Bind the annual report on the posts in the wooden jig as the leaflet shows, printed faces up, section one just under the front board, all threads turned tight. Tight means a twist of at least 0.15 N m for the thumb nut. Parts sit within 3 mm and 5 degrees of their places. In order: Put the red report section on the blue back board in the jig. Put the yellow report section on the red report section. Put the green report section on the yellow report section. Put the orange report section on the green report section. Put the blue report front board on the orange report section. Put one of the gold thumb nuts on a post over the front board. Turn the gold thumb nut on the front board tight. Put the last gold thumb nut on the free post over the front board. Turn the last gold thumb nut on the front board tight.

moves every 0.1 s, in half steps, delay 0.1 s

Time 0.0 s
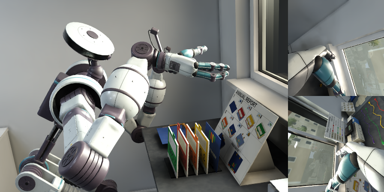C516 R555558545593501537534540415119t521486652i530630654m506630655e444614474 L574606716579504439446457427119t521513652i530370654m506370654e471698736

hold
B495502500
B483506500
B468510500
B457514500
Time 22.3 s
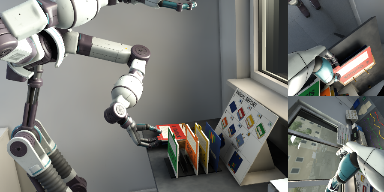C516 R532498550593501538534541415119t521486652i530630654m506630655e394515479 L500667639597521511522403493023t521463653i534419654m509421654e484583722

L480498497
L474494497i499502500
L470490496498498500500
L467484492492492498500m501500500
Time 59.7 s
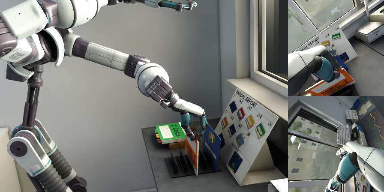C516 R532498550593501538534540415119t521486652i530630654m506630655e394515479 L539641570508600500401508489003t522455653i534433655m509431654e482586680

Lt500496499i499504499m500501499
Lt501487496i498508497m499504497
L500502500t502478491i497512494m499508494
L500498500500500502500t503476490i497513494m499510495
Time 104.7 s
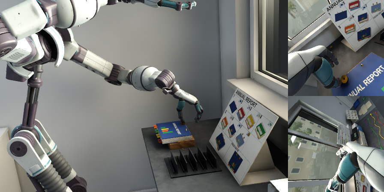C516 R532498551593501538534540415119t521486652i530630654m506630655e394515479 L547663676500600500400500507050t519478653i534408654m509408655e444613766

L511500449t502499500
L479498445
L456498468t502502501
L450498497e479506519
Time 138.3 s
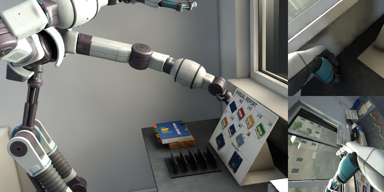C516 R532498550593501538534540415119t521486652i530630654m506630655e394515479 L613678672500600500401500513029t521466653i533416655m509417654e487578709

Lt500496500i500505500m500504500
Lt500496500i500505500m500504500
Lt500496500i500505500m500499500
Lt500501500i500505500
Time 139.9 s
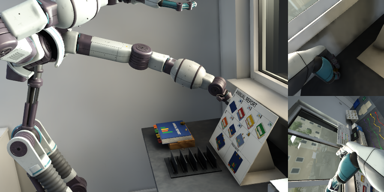C516 R532498550593501538534540415119t521486652i530630654m506630655e394515479 L613679672500600500401500513014t522458653i534426654m509421654e487578709

Li498508497
Lt501484495m500508497
Lm500509497
Lt501483495
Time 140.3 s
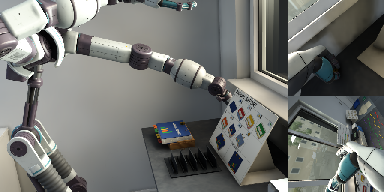C516 R532498550593501538534540415119t521486652i530630654m506630655e394515479 L613679672500600499401500513013t522458653i534427654m509421654e487578709

hold
L500498500i499509497m499509496
L500496500500502498500t502482494m499510496
L498488502502502494500
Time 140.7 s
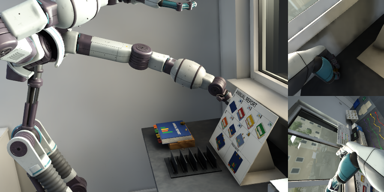C516 R532498550593501538534540415119t521486652i530630654m506630655e394515479 L613679672500600499401500513013t521458653i534427654m509421654e487578709

L488484503499500490500t502481494i498509497
L474478501497500486500
L462474502497500484500
L450464497497502484500e489454595
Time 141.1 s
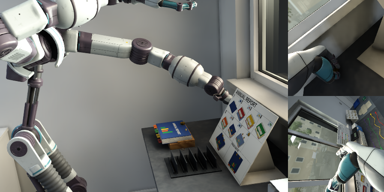C516 R532498550593501538534540415119t521486652i530630654m506630655e394515479 L611675672508600500401508514013t521458653i534427654m509422654e488571720

L437460492497502486500
L425454488497500486500
L415444485495500486500
L407442481495500482500e459498594
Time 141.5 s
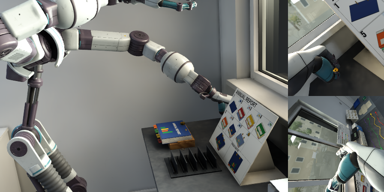C516 R532498550593501538534540415119t521486652i530630654m506630655e394515479 L598666671520598498403520514013t521458653i534427654m509422654e484564741

L405444479495498476500e457512585
L403450477494498470500e452530575
L401456478494498466500e452544565
L400458476492498468500e455542551
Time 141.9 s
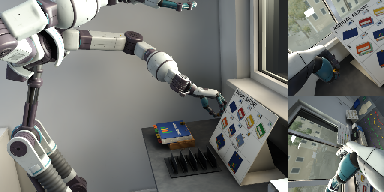C516 R532498550593501538534540415119t521486652i530630654m506630655e394515479 L578654666537593495408538512013t521458653i534427654m509422654e474566760

L398466474493498478500e464536538
L404470473495498490500e475520525
L410484473496498506500e489506515
L426490474499498518500e502486504
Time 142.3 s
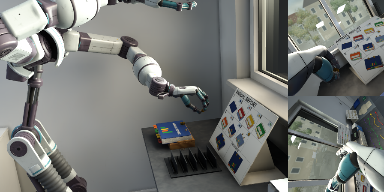C516 R532498551593501538534540415119t521486652i530630654m506630655e394515479 L557644661553584491416553508013t521458653i534427654m509422654e466573770

L443500477502498532500e514472493
L459506482506498542500e523460483
L473514485511498547500e531454474
L481518487511498547500e532456468
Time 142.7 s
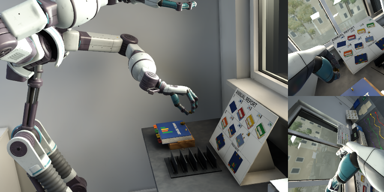C516 R532498550593501538534540415119t521486652i530630654m506630655e394515479 L543644656536593491407536507013t521458653i534427654m509422654e468568769

L483522489510498543500e530464466
L485526489508498534500e524478469
L490528495505500524500
L496522496505500514500
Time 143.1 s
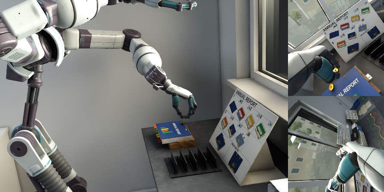C516 R532498550593501537534540415119t521486652i530630654m506630655e394514479 L537649654506600498400507507013t521457653i534427654m509422654e474562763

L498516500
L500510500
hold
hold
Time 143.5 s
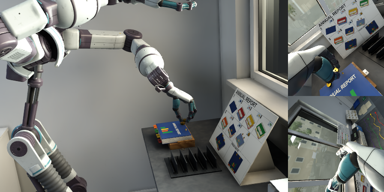C516 R532498550593501538534540415119t521486652i530630654m506630655e394515479 L536653653500600500400500507013t521457653i534427654m509422654e475562760

hold
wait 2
L498508496
L498516492
L497524488
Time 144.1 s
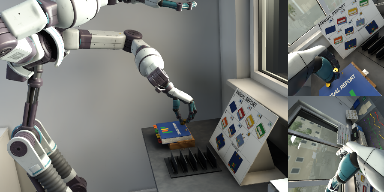C516 R532498550593501538534540415119t521486652i530630654m506630655e394515479 L536654653500600500400500507013t521457653i534427654m509422654e475563760

L497526488
L497524490
L500518496e504506492
L502514500
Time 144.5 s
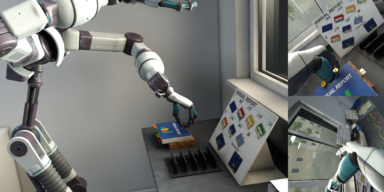C516 R532498550593501538534540415119t521486652i530630654m506630655e394515479 L536659650500600500400500507013t521457653i534427654m509422654e476567757

L504508500
L502506500
L502506500
L500506500
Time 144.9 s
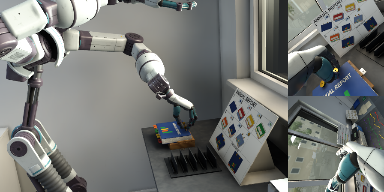C516 R532498550593501538534540415119t521486652i530630654m506630655e394515479 L536661651500600500400500507013t521457653i534427654m509422654e476567757

L500506500
L500506500i498510496m500510496
L500504500
hold
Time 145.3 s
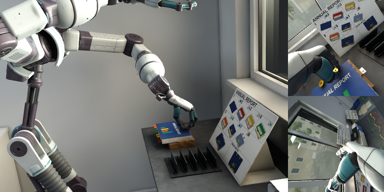C516 R532498550593501538534540415119t521486652i530630654m506630655e394515479 L536663651500600500400500507013t521458653i534427654m509422654e476568757

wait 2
L502502496t501490497i499505498m500505498
L504502494t500501500i500501500m500501500
L506500492i500499500m500499500
L508500492i500498500m500499500
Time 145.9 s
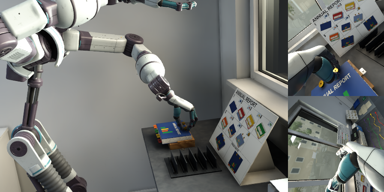C516 R532498551593501538534540415119t521486652i530630654m506630655e394515479 L537663650500600500400500507015t521460653i534428654m509422654e476569756

L507502490t501499500m500498500
L508502492t501499499i500498500
L510500493t502502499i500494500m500495500
L510500493t501507499i500490500m500492500
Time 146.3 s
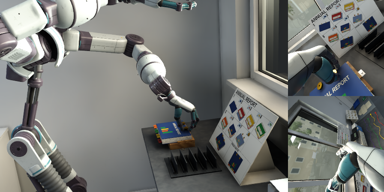C516 R532498550593501538534540415119t521486652i530630654m506630655e394515479 L538663648500600500400500507020t521463654i534426654m509420654e477569754

L508500494t501511499i500487501m500489500
L506500498t500514499i500487500m500488500
L510500507t500508500i500491500m500493500
L515500521e497490512
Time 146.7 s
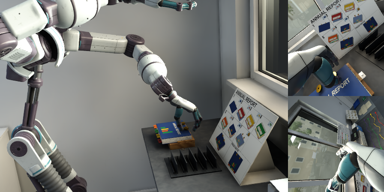C516 R532498550593501538534540415119t521486652i530630654m506630655e394515479 L540663648500600500400500507047t522476652i534411654m509407654e478569753

L518500533m500501501e493486520
L522500537t499498500m500502500e491490523
L534500530t498496500e495494512
L547500517t498493500e502494498
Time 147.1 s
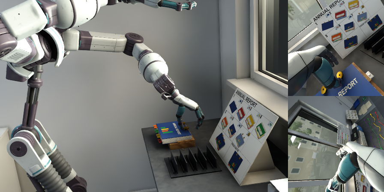C516 R532498550593501538534540415119t521486652i530630654m506630655e394515479 L544663654500600500400500507055t522482653i534408654m509407655e476567756

L552498491t500491500e513496475
L542500466t501492500e520502461
L511502449t501499500e520508459
L479500445e512510467
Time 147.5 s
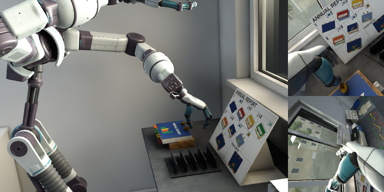C516 R532498551593501537534540415119t521486652i530630654m506630655e394514479 L553663651500600500400500507046t521474653i534408654m509407654e479567752

L456498468t501503500e502508492
L450498499e491502517
L455504525t500501500e486502533
L474500536e482496539
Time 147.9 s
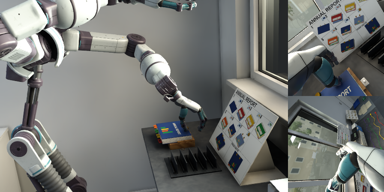C516 R532498550593501538534540415119t521486652i530630654m506630655e394515479 L544663646501600500400501507048t522476653i534408654m509407654e480568749

L496502542e484494535
L516500541t496500500e487490527
L536500532e495492512
L549500517t496494499e504492496
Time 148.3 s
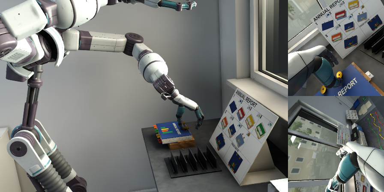C516 R532498550593501538534540415119t521486652i530630654m506630655e394515479 L543663654501600500400500507054t522482654i534408654m509407654e476567756

L554500491t499492499e515496475
L544500465t501493499e520502461
L511500449t502498500e518506459
L479498447t502501500e512508467
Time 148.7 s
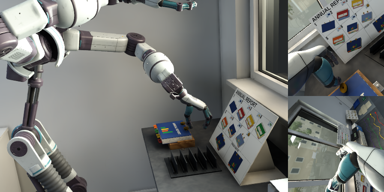C516 R532498551593501537534540415119t521486652i530630654m506630655e394515479 L553663651500600500400500507047t520474653i534408654m509407654e479567752

L456498468e502508492
L450500499e493504516
L459502524e486500533
L474502538e482496539
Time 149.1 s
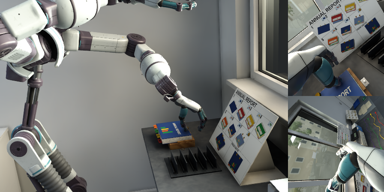C516 R532498550593501538534541415119t521486652i530630654m506630655e394515479 L544663646501600500400501507048t522476653i534408654m509407654e480568749

L494500540
L516500541t496500500
L536500532t495497500
L549500519t495494500
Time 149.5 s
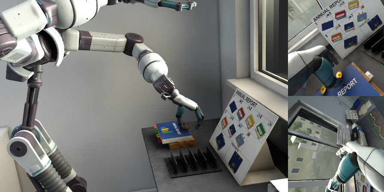C516 R532498550593501538534540415119t521486652i530630654m506630655e394515479 L543663654501600500400500507055t523483653i534408654m509407654e476567756

L554500491t498491500e515492475
L546500465t501492500e522496459
L513498449t502498500e520504457
L479498447t502501500e512508467
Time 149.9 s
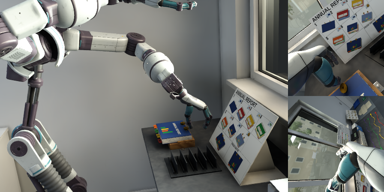C516 R532498551593501537534540415119t521486652i530630654m506630655e394514479 L553663651500600500400500507046t519474653i534408654m509407654e479567752

L456498468e502506492
L448500499e493504516
L457502522e486502533
L476502535t500501500e482498537
